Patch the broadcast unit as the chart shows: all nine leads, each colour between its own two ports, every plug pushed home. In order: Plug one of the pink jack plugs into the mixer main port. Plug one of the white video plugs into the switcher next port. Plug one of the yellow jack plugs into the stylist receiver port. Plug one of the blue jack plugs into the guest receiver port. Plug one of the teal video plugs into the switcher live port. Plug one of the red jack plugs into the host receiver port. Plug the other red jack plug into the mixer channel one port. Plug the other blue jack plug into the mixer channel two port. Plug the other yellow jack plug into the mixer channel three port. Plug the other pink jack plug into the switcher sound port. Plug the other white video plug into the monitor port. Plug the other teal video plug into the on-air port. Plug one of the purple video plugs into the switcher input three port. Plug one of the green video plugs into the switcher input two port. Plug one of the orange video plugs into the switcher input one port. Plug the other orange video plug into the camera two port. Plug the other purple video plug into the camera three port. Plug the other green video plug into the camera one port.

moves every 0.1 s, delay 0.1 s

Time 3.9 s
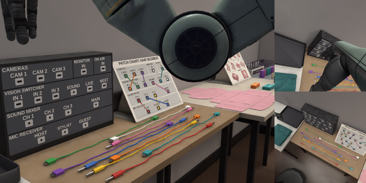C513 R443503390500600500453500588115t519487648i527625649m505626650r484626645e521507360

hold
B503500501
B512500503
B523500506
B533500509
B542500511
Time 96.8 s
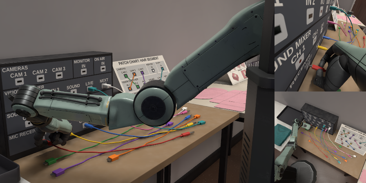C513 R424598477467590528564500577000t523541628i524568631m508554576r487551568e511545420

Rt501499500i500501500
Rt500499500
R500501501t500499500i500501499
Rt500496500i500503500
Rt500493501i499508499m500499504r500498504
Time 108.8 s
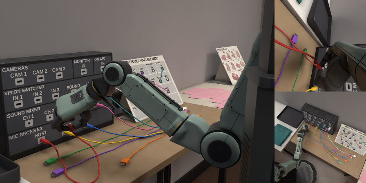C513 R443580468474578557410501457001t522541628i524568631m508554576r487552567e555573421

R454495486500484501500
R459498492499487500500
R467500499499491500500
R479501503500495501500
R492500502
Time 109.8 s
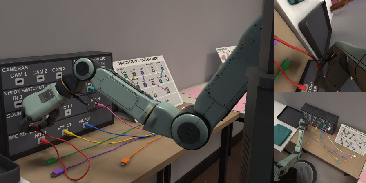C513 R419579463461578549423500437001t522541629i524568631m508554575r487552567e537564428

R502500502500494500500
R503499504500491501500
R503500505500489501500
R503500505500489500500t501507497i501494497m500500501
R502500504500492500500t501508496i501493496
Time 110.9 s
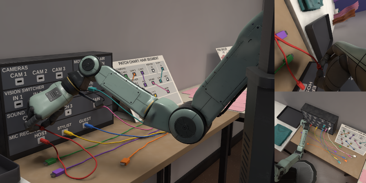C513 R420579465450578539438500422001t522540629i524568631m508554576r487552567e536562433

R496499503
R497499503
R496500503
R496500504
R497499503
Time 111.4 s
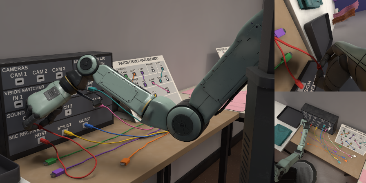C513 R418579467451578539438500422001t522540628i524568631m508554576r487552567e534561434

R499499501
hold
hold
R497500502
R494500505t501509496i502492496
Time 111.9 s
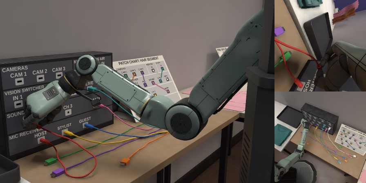C513 R417579468451578539438500422001t522540628i524568631m508554576r487552567e533560435

R494500506
R494500505t500508497i501493497
Rt500503499i500498499
R498500502t500499500i499500500
Ri500501500
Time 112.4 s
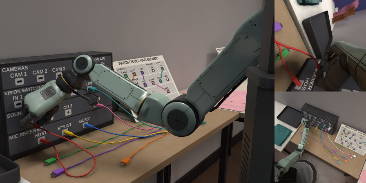C513 R415579469451578539438500422001t523540629i525568630m508554576r487552567e531558436

Rt500499500i500502500
Rt500499500i500502500
Rt500496500i499504500
Rt500495500i499504500
Rt500497500i499504500m500499503r500499503
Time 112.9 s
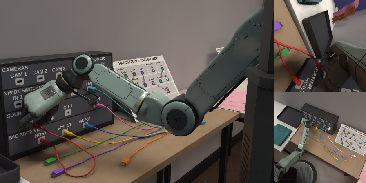C513 R415579470451578539438500422008t523536628i524573630m508554576r487552567e531558436

Rt499500500i500503500m500499508r500499506
Rt500502500m500498509r500499506
Rm499499508r500499507
R501499499t500501500m499500506r500499506
R503500497r500498505
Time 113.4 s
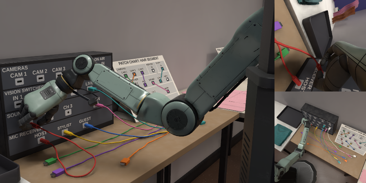C513 R415578470451578539438500422007t522537628i524576631m508552587r487550577e531558436

R506501495m500501502
R510502494
R511503493t500501500i500498500m500500501r500500501
R509503493t500504500i500495500
R505501495
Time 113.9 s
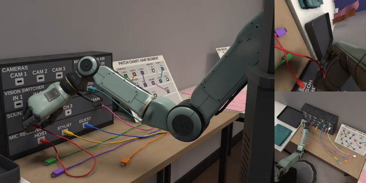C513 R420580466450577539438500422006t522538629i524574631m508552589r487549580e536562434

Rt500503500i501495500
Rt500502500i501495500
Rt500502500i501495500
R499499501t500503500i500495500
Rt500504500i500495500
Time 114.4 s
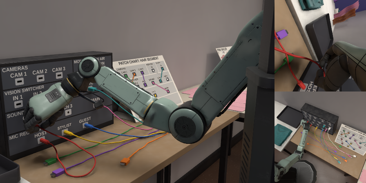C513 R420580466451578539438500422000t522542629i525566631m508552590r487549580e536562433

R499500501t500504500
R498500503t500503498i501496498r500500499
R496500504t501511494i502489493m500500497r500500497
R493501506t502518490i504482489m500500496r500500496
R492501507t502520489i504481488
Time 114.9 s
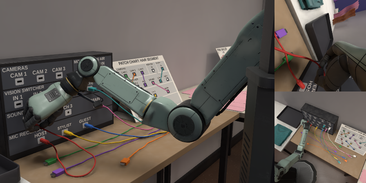C513 R419580467451578539438500422000t523545627i525564630m508552587r487549577e535561434

R491500508m500500496r500500497
R491500508m500500496r500500497
R493500507m500500496r500500497
R495500506m500500496r500500497
R495500506m500500496r500501497
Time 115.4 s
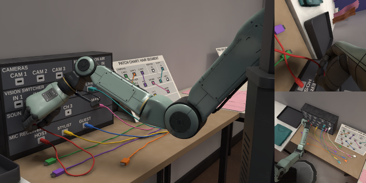C513 R417580468451578539438500422000t524545627i526563629m508552581r487549573e533559435

hold
Rm500501497r500501497
hold
R496500505t501518491i503483490r500501498
R498500503t500513494i502489493m500500502r500500502
R500500501t499501499i499502499m500500507r500499506
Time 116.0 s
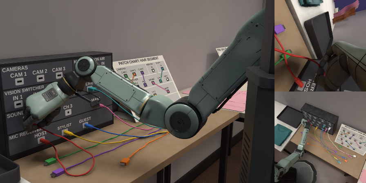C513 R417580468450578539438500422000t524545627i526563629m508553577r487550568e533560435

R500500500t499493501i498511501m500500507r500500508
Rt499492502i498512501m500500507r500499507
R500500499t499491502i498511501m500501504r500499506
Rt499496501i499504500m500500503
R502500499t500499500m500500503
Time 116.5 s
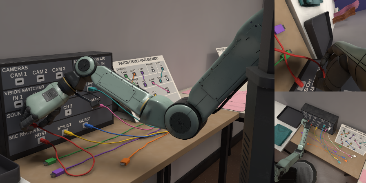C513 R417580468451578539438500422010t522536629i523577630m508553587r487548580e533560435

R502500499t500502500i500498500m500499503
R502500499t500505500i500495500
hold
Ri501495500
Ri500495500
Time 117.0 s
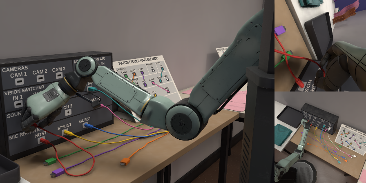C513 R418580468451578539438500422003t522540629i524573631m508552589r487548580e534560435

Rt500501500i500495500
R499500501t500503500i500495500
R499500502t500504500i501495500
Rt500504500i501495500
R499499501t501503498i501497498r500500499
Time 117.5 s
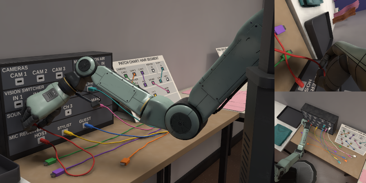C513 R417580468451578539438500422000t522544629i525566631m508552589r487548580e534560435

R498500502t501511494i502489494m500500497r500500497
R497500503t502519489i503483488m500500496r500500496
R497500503t502520489i503481488r500500496
R496499503500500500500m500500496r500500496
R496499503m500500496r500500497
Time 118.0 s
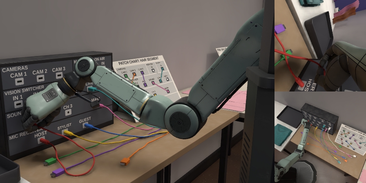C513 R417580469451578539438500422000t524545627i526563629m508552585r487549575e533559435

R496499504i503483490m500500496r500500497
R495499504m500500496r500501497
Rm500500496r500501497
Rr500501497
Rm500501497r500501497
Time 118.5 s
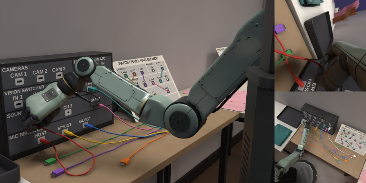C513 R417580469451578539438500422000t524545627i525563629m508553578r487550570e533559435

hold
R496499504r500501499
R498499502t500512494i502490494m500500502r500500502
R500499501t499501499i500503499m500497505r500499506
R500500500t498492501i498512501m500497510r500496509
Rt499490502i498513502m500499509r500498508
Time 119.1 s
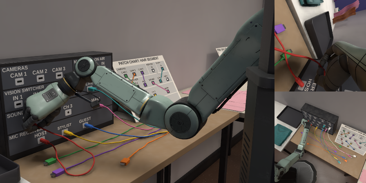C513 R417580469451578539438500422000t523544627i525568629m508551582r487549574e533560435

R500500499t499490502i498511502m500501507r500500506
R501499498t500496501i499504501m500502504
R504493496t499500500i499500500
R508486495t500501500i500499500
R516485496500502500500
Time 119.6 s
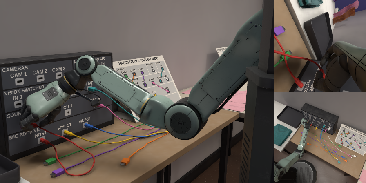C513 R418577467451578539438500422010t522536629i523577631m508552590r487549580e534560434

R525487500500504500500i500499500
R535491508500507500500
R543494516499510500500
R546497521499512500500
R546499524500512500500
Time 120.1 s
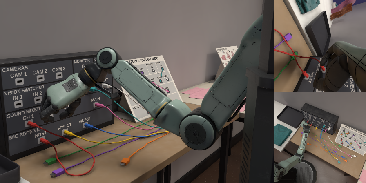C513 R439572473456578545427499432009t522536629i523576631m508552590r487549580e547568432

R545501525500512500500
R544502525500513499500
R544502527500513499500
R543502528500513500500
R542503528500513500500
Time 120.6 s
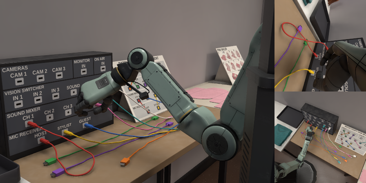C513 R464573488468578554413498451009t522536629i523576631m508552590r487549580e561574429

R542504529500513500500
R542505530501514500500
R541504530501514499500
R541504530500513499500
R541505531500513500500
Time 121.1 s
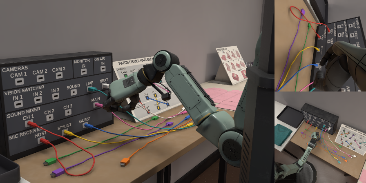C513 R488575504481578560404497474009t522536629i523576631m508552590r487549580e571576426

R540506531501514500500
R539506532501514500500
R539506532501513500500
R539506533501513500500
R538507533501514500500
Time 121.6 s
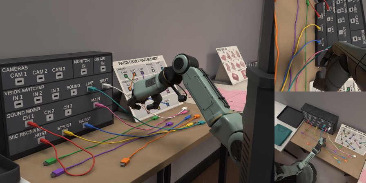C513 R510578522496577563400496498009t522536629i523576631m508552590r487549580e577577426

R538507533500514499500
R538507534500514499500
R537507535501514500500
R536509535501513500500
R536510535501513500500
